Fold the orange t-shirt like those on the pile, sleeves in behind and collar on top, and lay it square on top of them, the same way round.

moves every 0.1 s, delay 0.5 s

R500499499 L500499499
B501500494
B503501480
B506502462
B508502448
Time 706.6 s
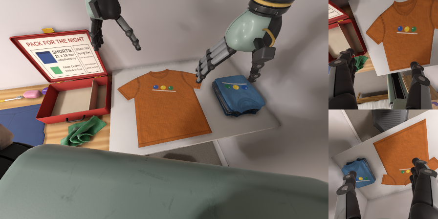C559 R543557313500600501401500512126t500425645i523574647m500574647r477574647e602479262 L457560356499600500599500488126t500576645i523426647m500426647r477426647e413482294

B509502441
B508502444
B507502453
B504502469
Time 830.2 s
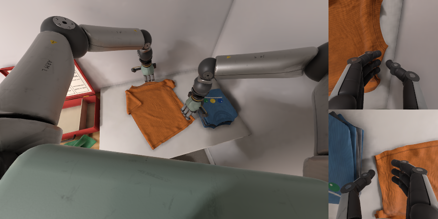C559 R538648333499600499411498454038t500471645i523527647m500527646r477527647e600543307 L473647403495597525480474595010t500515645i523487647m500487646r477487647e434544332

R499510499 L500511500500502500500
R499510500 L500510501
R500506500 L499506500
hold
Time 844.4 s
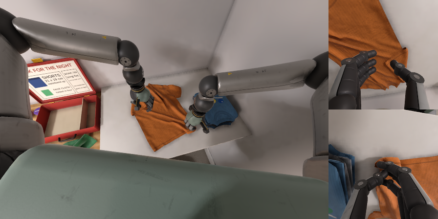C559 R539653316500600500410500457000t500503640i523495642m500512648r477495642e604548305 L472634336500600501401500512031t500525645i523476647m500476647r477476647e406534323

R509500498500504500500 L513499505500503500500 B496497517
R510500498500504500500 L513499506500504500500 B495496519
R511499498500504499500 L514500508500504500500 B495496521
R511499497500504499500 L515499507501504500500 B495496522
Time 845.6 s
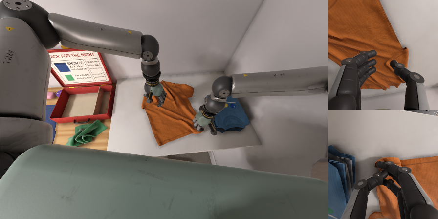C559 R552653314500600500404500474000t500503640i523495642m500512648r477496642e615548297 L490633346500600500404500530031t500525645i523476647m500476647r477476647e424533330

R510499497500504500500 L515499504500504500500 B495496521
R510500496500504500500 L515499504500504500500 B495496520
R508500496500504499500 L513499504500504500500 B495496518
R507499496500503500500 L512499503500503500500 B495497517
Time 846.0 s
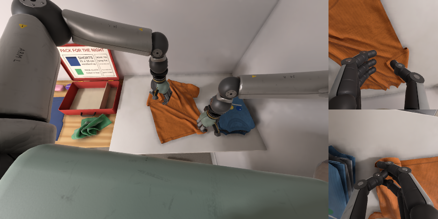C559 R556653313500600499402500480000t500503640i523495642m500512648r477496642e619547293 L496633349500600501406500535031t500525645i523476647m500476647r477476647e430533331

R507499496500503500500 L511499502500503500500 B496497515
R505499497500503500500 L509500502 B497497514
R504499498500502500500 L507500502500502499500 B497498512
R504499498500502500500 L506500501500502499500 B497499510
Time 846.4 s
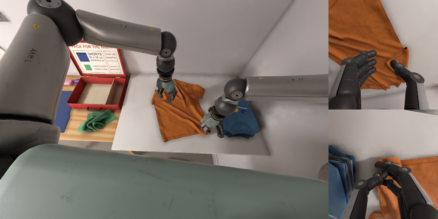C559 R560653312500600500401500486000t500503640i523495642m500512648r477496642e622548290 L503634351500600500409500541031t500525645i523476647m500476647r477476647e438533331

R502499497 L504499500501502500500 B498499507
R501499498500501499500 L503498500 B499499505
R501499499 L502499500 B499499503
hold
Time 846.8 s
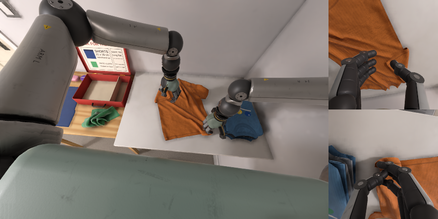C559 R563653311499600500401499490000t500503640i523495642m500512648r477496642e624548287 L508634353500600500411500545031t500525645i523476647m500476647r477476647e442534332

hold
hold
L497499495500498500500
L496499491500497500500t500501500i500499500m500499500r500499500
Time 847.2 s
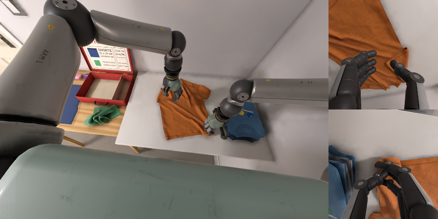C559 R565653311500600500400500491000t500503640i523495642m500512648r477496642e625548287 L510634353500600501411500546031t500525645i523476647m500476647r477476647e444534332

L495500486500495500500
L494500482500492500500
L493501476500490500500t500501500m500499500r500499500
L493503472499488500500e491500500
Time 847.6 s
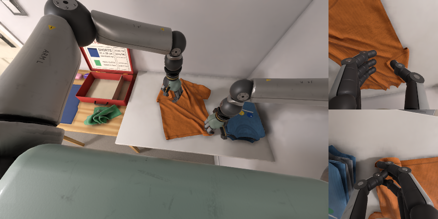C559 R564653310500600500400500491000t500503640i523495642m500512648r477496642e625548286 L509634353500600501411500545031t500525645i523476647m500476647r477476647e444534331

L493504470499488500500t500501500i500499500m500499500r500499500e493500500
L493504470500487500500e494502500
L494505469500487500500t500501500i500499500m500499500r500499500
L495506469499488500500
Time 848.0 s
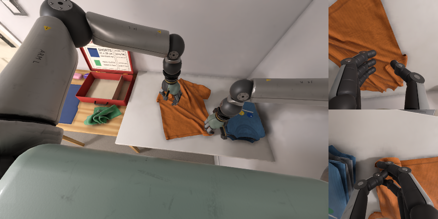C559 R564653310500600500400500491000t500503640i523495642m500512648r477496642e625548286 L507634345500600501406499535033t500526645i523475647m500475647r477475647e440535332

L496507470499489499500
L497509469500489499500e502503501
L498511468500489500500e511498500
L500511469499489500500e513503500
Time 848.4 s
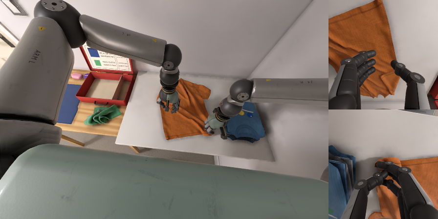C559 R564653311500600500400500491000t500503640i523495642m500512648r477496642e625548287 L504637330500600501401500514035t500527645i523474647m500474647r477474647e437535332

L501512471499491500500
L501510477500493500500
L500507483500494500500
L499505488499496500500
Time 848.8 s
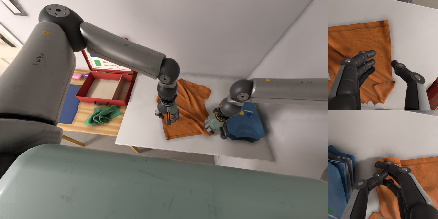C559 R565653311500600500400500491000t500503640i523495642m500512648r477496642e625548287 L504641319500600501400500499036t500527645i523474647m500474647r477474647e439537332

L499502494
L499500498
hold
hold
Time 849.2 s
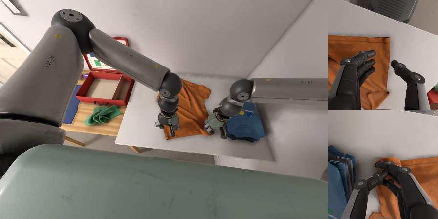C559 R564653311500600500400500491000t500503640i523495642m500512648r477496642e625548287 L504645309500600500401500487036t500527645i523474647m500474647r477474647e443541333

hold
hold
L498500499
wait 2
L499499499
hold
L499500499501499500500
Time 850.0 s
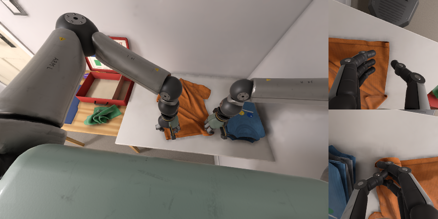C559 R564653311500600500400500491000t500503640i523495642m500512648r477496642e625548287 L504646308500600500401500486036t500527645i523474647m500474647r477474647e443542333

L499504499
L500509499500499499500
L500511499500498499500
L500512498500498499500
L500511498501498499500
L500511499501498499500
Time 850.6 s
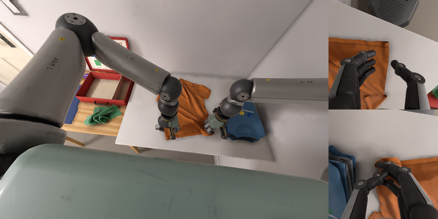C559 R564653311500600500400500491000t500503640i523495642m500512648r477496642e625548287 L504646308500600500401500485036t500527645i523474647m500474647r477474647e444542333

L500511499500498499500
L500511499500498499500
hold
L499501499
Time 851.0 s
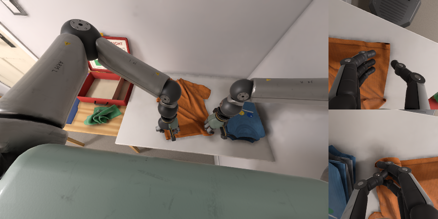C559 R565653311500600500400500491000t500503640i523495642m500512648r477496642e625548287 L504652307501600501402501483036t500527645i523474647m500474647r477474647e444547333

hold
hold
L499500499
L499501499
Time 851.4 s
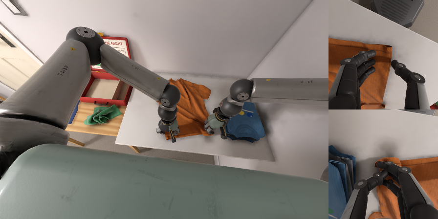C559 R564653311500600500400500491000t500503640i523495642m500512648r477496642e625548287 L505657307502600501402502480036t500527645i523474647m500474647r477474647e444550333

L499501499
L499501499
L499502499
L499502499
L499502499
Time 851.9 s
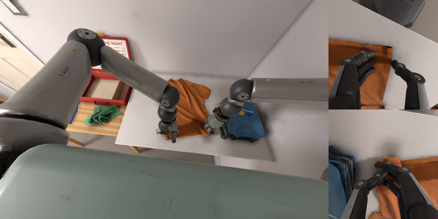C559 R564653311500600500400500491000t500503640i523495642m500512648r477496642e625548287 L505657307502600501402502480036t500527645i523474647m500474647r477474647e444551333

hold
L499501499
L499502499
hold
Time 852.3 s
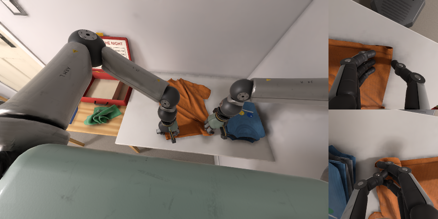C559 R564653311500600500400500491000t500503640i523495642m500512648r477496642e625548287 L505658307502600501402502480036t500527645i523474647m500474647r477474647e444551333

hold
hold
L500500500t500498500i500502500m500502500r500502500
L500501500
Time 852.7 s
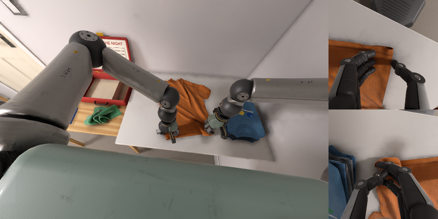C559 R564653311500600500400500491000t500503640i523495642m500512648r477496642e625548287 L505659307502600501402502480036t500527645i523474647m500474647r477474647e444552333

L499501499t500496500i500504500m500504500r500504500
L499502499t500495498i500503499m500503499r500502499
Lt500488496i500506498m500506498r500505498
Lt500485495i500507498m500507498r500507498
Lt500482494i500509498m500509498r500509498
Li500508498m500508498r500508498
Lt500493498i500505499m500505499r500506499
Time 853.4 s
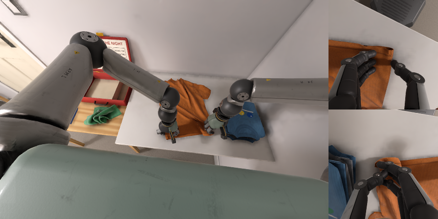C559 R565653311500600500400500491000t500503640i523495642m500512648r477496642e625548287 L505659307502600501402502480032t500526645i523477647m500476647r477476647e444552333

L499501499t500500501i500502500m500502500r500502500
Lt500504503i500500501m500500501r500500501
Lt500505504i500499502r500499502
Lt500505503i500498502m500499502r500498502
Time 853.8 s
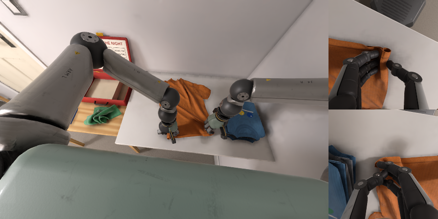C559 R564653311500600500400500491000t500503640i523495642m500512648r477496642e625548287 L505660307502600501402502480009t500511640i523484645m500484645r477483645e444553333

L499501499t500504502
L499502499t500503501
Lt500504501i500497501m500498501r500497501
Lt500503501
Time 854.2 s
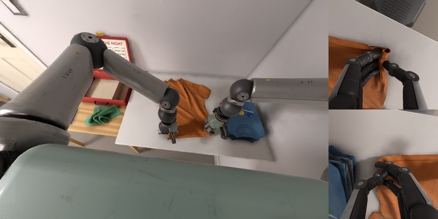C559 R564653311500600500400500491000t500503640i523495642m500512648r477496642e625548287 L505660307502600501402502480005t500509641i523487644m500486644r477487644e444553333

L499501499t500503502i500497502r500498502
Lt500500501i500500501m500501501r500500501
Lt500499500i500500501m500500501r500499501
Lt500491497i500504499m500504499r500503499
Lt500485493i500508497m500507497r500507497
Lt500481491i500510496m500510496r500509497
Li500508497m500509497r500508497
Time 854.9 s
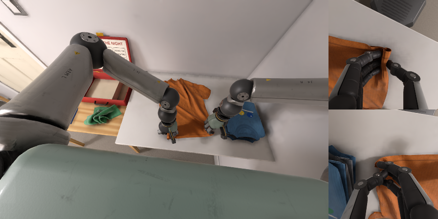C559 R565653311500600500400500491000t500503640i523495642m500512648r477496642e625548287 L505659307502600501402503480010t500515644i523487646m500487646r477486646e444553333

Lt500487493i500506498m500510497r500506498
Lm500511497
Lt500487493r500503499
Li500502500m500512497
Lr500503500
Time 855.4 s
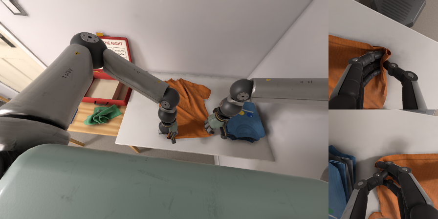C559 R564653311500600500400500491000t500503640i523495642m500512648r477496642e625548287 L505660307502600501402502480000t500506641i523495643m500488645r477493643e444553333

Lm500513496
hold
Li500502499
Lt500487494m500514496r500502499
hold
L499499499
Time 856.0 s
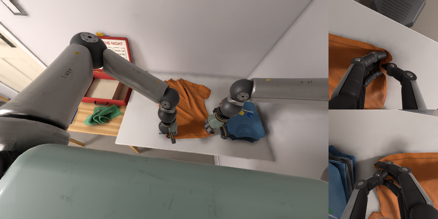C559 R565653311500600500400500491000t500503640i523495642m500512648r477496642e625548287 L505660307502600501402503480000t500504641i523499642m500487646r477497643e444553333

L499498499t500487493i500502500r500503499
L498496499500501501500t500487493m500516495
L496492499i500502500m500516494r500503499
L495489499500502501500t500488493i500502499m500517493r500503499
L493488498500502501500i500502499r500503499
L492490498500502501500m500518493
Rt500512493 L491494498500502501500
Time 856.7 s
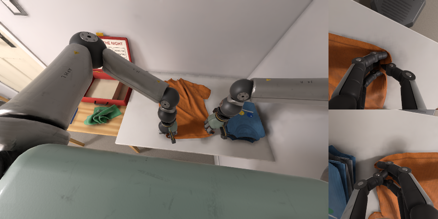C559 R564653311500600499400500491000t500503640i523495642m500512648r477495642e625548287 L504659307502600501402502481000t500502640i523500642m500486647r477498643e444552333

L490497498500502501500
L488498498500503500500
Ri500499500m500480492 L487498498500503500500
Rr500499500 L485498498500502500500
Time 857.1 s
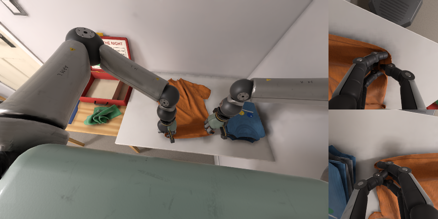C559 R564653311500600500400500491000t500503640i523495642m500512648r477495642e625548287 L502655307501600501401501483000t500501640i523501642m500486648r477499643e442549333

Rt500512493 L484499498500502500500r500503499
Ri500499499m500479491 L483499498500502500500t500488494
L484499498500502500500i500501500
L485499498500502500500e489497498
